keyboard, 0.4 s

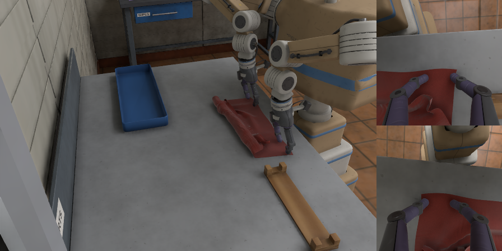R 216 664 1144, 16 99 5, 28 0 -96, 43, tips 0 -30 146, 0 30 146. L 275 664 857, 17 99 4, 21 0 -98, 43, tips 0 30 146, 0 -30 146. Base. Camera 679, -2 56 83, 100 4 0

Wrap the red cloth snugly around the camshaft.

R> d1 s6 x13 thumb 0 5 0 index 0 -4 0 L> a1 f1 w6 x11 thumb 0 -3 0 index 0 3 0
